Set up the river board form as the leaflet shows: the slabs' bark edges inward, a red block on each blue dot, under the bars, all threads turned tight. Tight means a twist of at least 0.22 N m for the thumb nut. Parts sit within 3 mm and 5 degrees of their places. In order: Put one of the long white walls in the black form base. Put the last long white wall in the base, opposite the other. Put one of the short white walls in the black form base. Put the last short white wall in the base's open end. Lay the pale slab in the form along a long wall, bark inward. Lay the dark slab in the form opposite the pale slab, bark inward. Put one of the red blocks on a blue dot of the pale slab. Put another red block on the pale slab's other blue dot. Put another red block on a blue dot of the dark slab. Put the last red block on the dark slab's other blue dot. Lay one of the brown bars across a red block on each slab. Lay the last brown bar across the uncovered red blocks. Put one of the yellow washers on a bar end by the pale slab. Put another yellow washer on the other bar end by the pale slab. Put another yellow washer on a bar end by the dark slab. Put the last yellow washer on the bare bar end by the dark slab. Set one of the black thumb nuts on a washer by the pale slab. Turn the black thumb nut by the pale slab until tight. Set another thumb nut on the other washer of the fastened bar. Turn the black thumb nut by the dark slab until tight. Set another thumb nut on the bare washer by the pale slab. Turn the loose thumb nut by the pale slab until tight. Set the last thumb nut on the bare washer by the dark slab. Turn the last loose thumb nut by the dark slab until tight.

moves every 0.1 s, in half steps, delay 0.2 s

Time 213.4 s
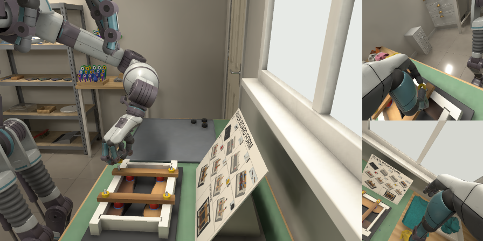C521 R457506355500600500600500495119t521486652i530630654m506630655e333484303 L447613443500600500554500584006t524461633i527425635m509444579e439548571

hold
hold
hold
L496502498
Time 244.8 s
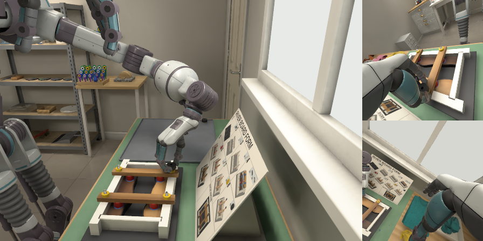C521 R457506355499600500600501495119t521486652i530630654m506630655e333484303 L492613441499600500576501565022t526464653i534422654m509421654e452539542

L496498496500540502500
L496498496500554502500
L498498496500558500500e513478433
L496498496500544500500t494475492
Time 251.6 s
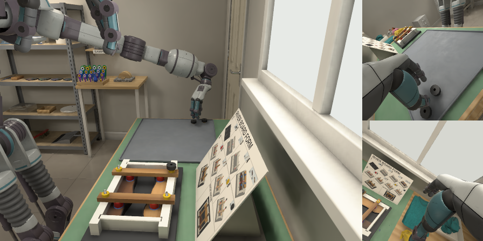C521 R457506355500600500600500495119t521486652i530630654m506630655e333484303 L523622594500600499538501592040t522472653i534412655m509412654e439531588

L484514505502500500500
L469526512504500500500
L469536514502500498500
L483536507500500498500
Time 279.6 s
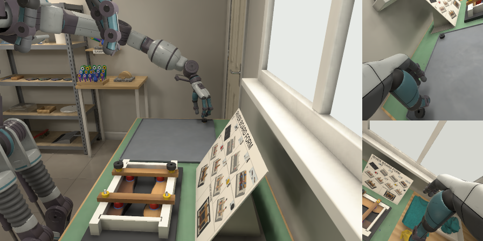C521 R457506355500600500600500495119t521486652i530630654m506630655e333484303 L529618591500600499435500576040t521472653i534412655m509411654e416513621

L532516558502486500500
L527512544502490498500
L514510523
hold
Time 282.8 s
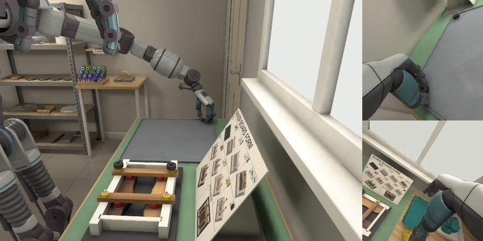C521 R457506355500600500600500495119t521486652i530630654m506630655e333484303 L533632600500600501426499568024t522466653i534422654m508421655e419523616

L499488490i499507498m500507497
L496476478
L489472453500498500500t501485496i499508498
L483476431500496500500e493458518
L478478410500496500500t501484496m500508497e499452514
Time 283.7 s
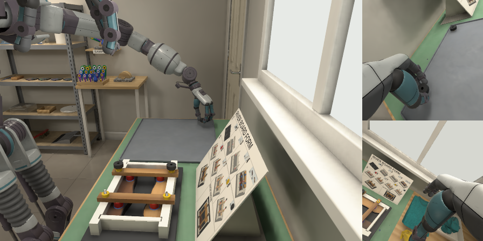C521 R457507355499600500600501495119t521486652i530630654m506630655e333484303 L528625577500600501424499565024t521465653i534422655m509421654e419508620

L474476390500496502500e528456480
L473478394500494502500e521472483
L477476394498494500500e515494487
L476484394500494502500e511516491
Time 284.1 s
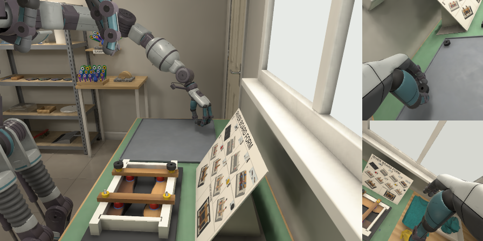C521 R457507355499600500600501495119t521486652i530630654m506630655e333484303 L523620554500600501421499562024t521465653i534422655m509421654e424498616

L477480394500494500500
L478476392498494498500
L476478390498494500500
L476482390500494500500e526520468
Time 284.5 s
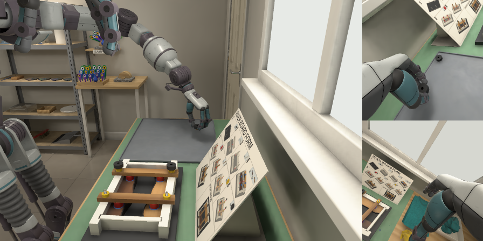C521 R457506355500600500600500495119t521486652i530630654m506630655e333484303 L517615529500600501418500558024t521465653i534422655m509421654e427502614

L476482390500496500500e531520462
L476482390500496500500e531520460
L474486390500494500500e535524454
L476482390498494498500e538520449
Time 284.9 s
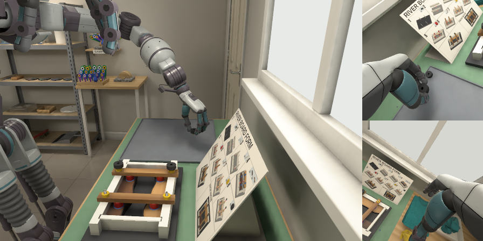C521 R457507355499600500600501495119t521486652i530630654m506630655e333484303 L512611505499600501416499555024t521465653i534422655m509421654e433506606

L474482390500494500500
L476482390500496500500
L474484388500496500500e541518433
L474486390500494500500e541516427
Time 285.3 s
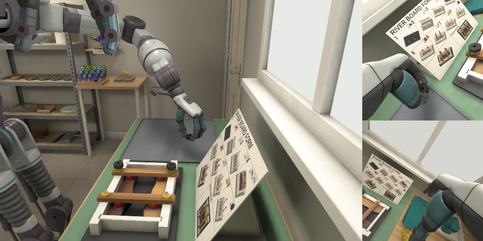C521 R457506355499600500600501495119t521486652i530630654m506630655e333484303 L507607485500600500414499551024t521465653i534422655m509421654e441510594

L474486390500494498500e540516421
L476486390500494498500e536516418
L476488390500496500500e534516412
L474492390500496500500e533518408
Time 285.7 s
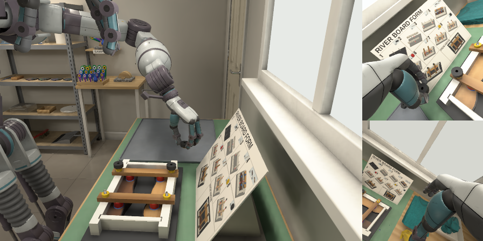C521 R457506355499600500600501495119t521486652i530630654m506630655e333484303 L501604458500600500412500547024t521465653i534422655m509421654e450514578

L474496388500494500500e529520404
L474504390500494500500e525524400
L476508390500494498500e519524397
L475514394500494498500e513526399
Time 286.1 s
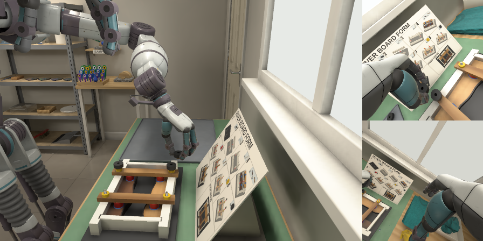C521 R457506355499600500600501495119t521486652i530630654m506630655e333484303 L496603435499600500410499544024t521465653i534422655m509421654e456518557

L477512400498496498500e507524404
L480514414498496500500e502522416
L483514429e499520428
L488510447500498498500e500514446
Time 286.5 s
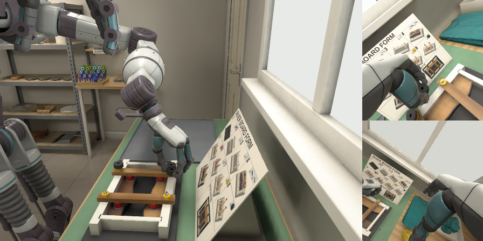C521 R457506355499600500600501495119t521486652i530630654m506630655e333484303 L491606414499600500408500540024t521465653i534422655m509421654e458523537

L492508465500498498500e499510464
L495506482
L497502490
hold
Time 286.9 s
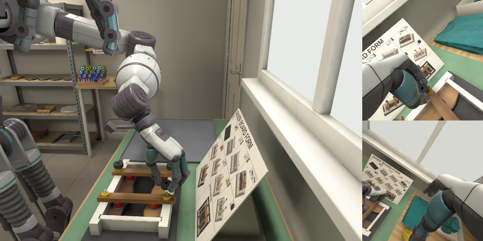C521 R457507355499600500600501495119t521486652i530630654m506630655e333484303 L489608405500600500408500539024t521465653i534422655m509421654e458525528

hold
hold
L502502504
L503504510
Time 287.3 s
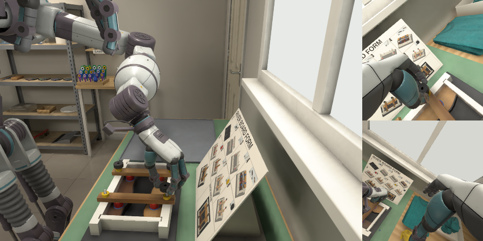C521 R457506355500600500600500495119t521486652i530630654m506630655e333484303 L489608405500600500408500539024t521465653i534422655m509421654e457525528

L503508508
L502510504
L502510500
L504508500
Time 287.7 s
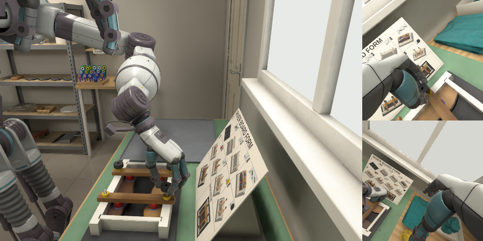C521 R457506355500600500600500495119t521486652i530630654m506630655e333484303 L489610406500600500408500539024t521465653i534422655m509421654e457526529

L502508500
L500508500
hold
hold
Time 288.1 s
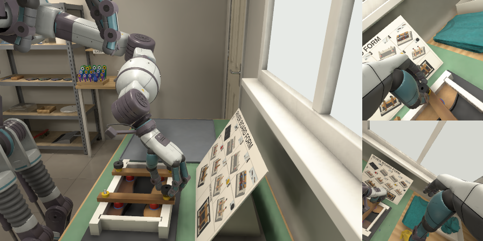C521 R457506355500600500600500495119t521486652i530630654m506630655e333484303 L490612406500600500408500539024t521465653i534422655m509421654e457528529

hold
L502502500500542500500e508474525
L500502500500582500500
L500502500500586500500e514444531
L500502500498572502500
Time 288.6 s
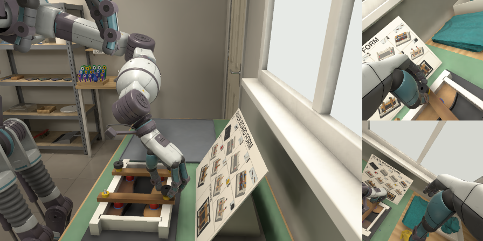C521 R456506355500600500600500495119t521486652i530630654m506630655e333484303 L490612406501600501423500564024t521466653i533422655m509421654e458523533

L500502500498564502500
L500502500498558502500
L500502500500550502500
L500502500500546502500
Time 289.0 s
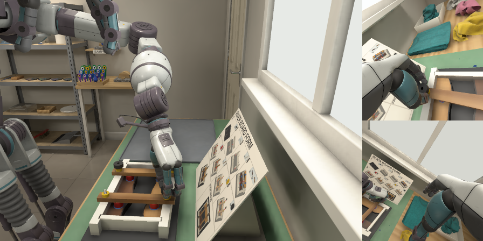C521 R457507355500600500600501495119t521486652i530630654m506630655e333484303 L490612406501600500461500592024t521465653i533422655m509421654e461512534

L500500498500544502500
L500500498500542502500t502486497i499507498m500507498e490556503
L500500500498528502500t501495499i500503499m500502499
L500500500498512502500t499500500i500499500m500499500
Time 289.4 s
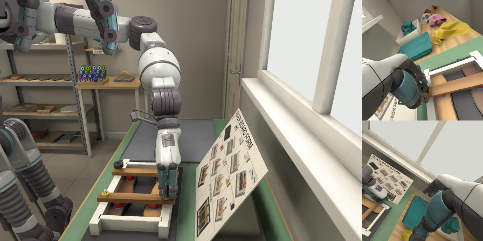C521 R457507355500600500600500495119t521486652i530630654m506630655e333484303 L490612406501600501492499600024t522466653i534422655m509421654e460515532

hold
Lt499501500i499499500m500499500
Lm500499500
L500502500t500502500i500497500m500497500
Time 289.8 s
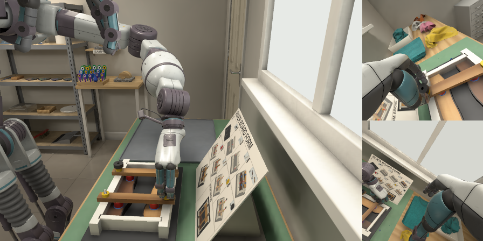C521 R456506355500600500600500495119t521486652i530630654m506630655e333484303 L490612406500600500498500600027t522468653i534420655m509419655e459518533

Lt500506500i500493500m500493500
Lt500507500i500492500
Lt500504500
Lt501500500
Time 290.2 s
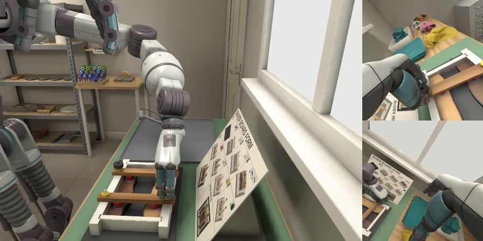C521 R457507355500600500600500495119t521486652i530630654m506630655e333484303 L490612406500600500498500600039t521473653i533414655m509413655e459518533

Lt500498500
L502500498
L521498483500490500500
L543496465500480500500
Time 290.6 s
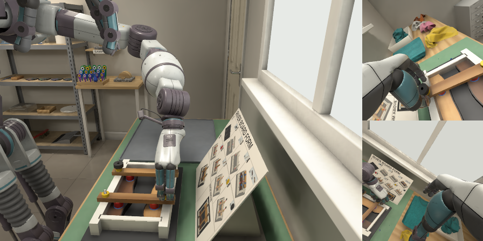C521 R457506355500600500600500495119t521486652i530630654m506630655e333484303 L490612406500600500498500600040t522473653i533412655m509412655e459519533

L536496442500476500500
L511500427500476500500e501478428
L480500438500474498500t502495500e504462444
L456498467500474498500t505495500e506454474
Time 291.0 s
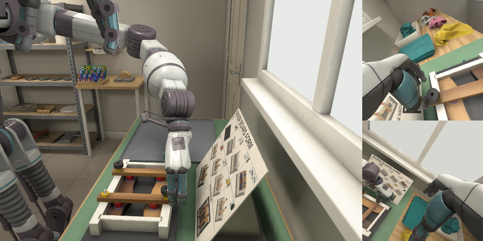C521 R457506355499600500600501495119t521486652i530630654m506630655e333484303 L496611394499600500480500598042t517474653i533412655m509412655e460517522

L449500514500474498500t505498500e509460519
L460498553500474498500t501500500
L489500569500474500500t500501500
L521502566500474500500t498505501
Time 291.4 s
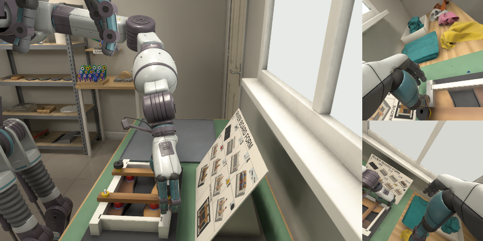C521 R456506355500600501600500495119t521486652i530630654m506630655e333484303 L487611398500600500462500592036t524468653i533412655m509412655e461509523

L549504542500476500500t496505501
L566502509500476500500t495503500e498506496
L558502468500476500500t497501500e499508456
L542500441502474500500t498498499
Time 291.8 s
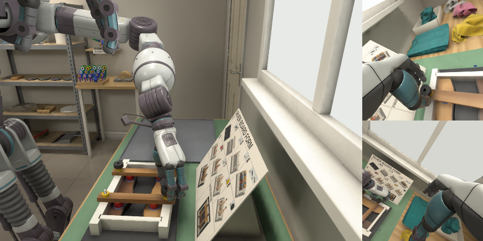C521 R457506356500600500600500495119t521486652i530630654m506630655e333484303 L495611405500600500447500585043t521475654i533412655m509412655e461511531

L506502440502474500500
L473500454500474500500t503496500
L447500490500474498500t505498500
L438500526500474498500t506501501
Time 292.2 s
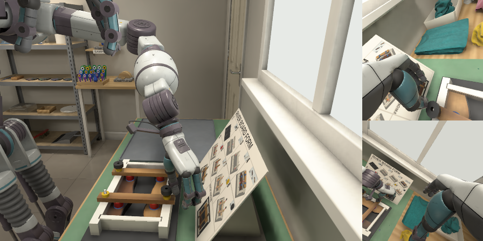C521 R457507355499600500600501495119t521486652i530630654m506630655e333484303 L497611394499600500431499572037t517469653i533412655m509412655e460515520

L458502555500474498500t504505501e498512550
L489504569500474500500t500507501e500504554
L526502558500476500500t497506501
L551504538502476500500t496504500
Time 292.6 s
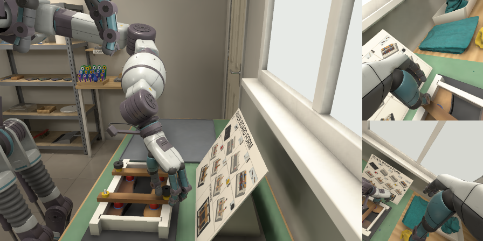C521 R456506355500600500600500495119t521486652i530630654m506630655e333484303 L490611403500600499420501560039t526471653i533412655m509412655e460517528

L566502501502474500500t496500500
L562502468502474502500t497497499e496506442
L532502448502476502500t500495499e495508427
L496500446500476500500t503494500e493512431
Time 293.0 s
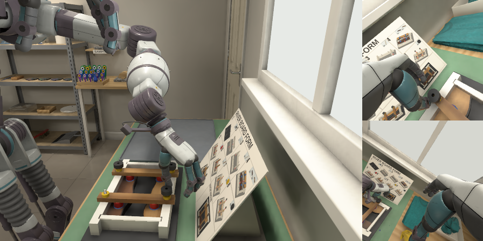C521 R457506356500600500600500495119t521486652i530630654m506630655e333484303 L502612406499600500410499544046t518478653i533412655m509412655e459519525

L456504469500474498500t504497500e493516457
L432500497500474498500
L436502530502474498500t503504501
L456504555502474500500t499507501
